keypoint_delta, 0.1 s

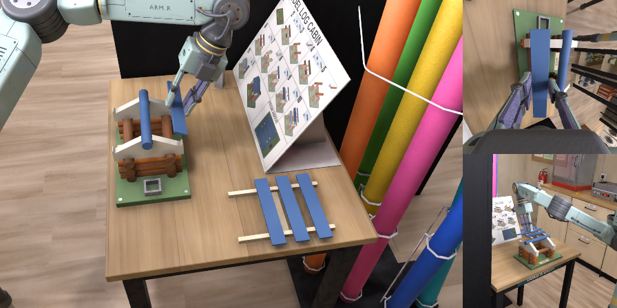R -94 614 735, -44 89 -8, -88 -45 -17, 29. Base. Camera 773, 2 73 69, 100 -3 0

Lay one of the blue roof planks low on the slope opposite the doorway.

R500499496478489496528515506 B500500500
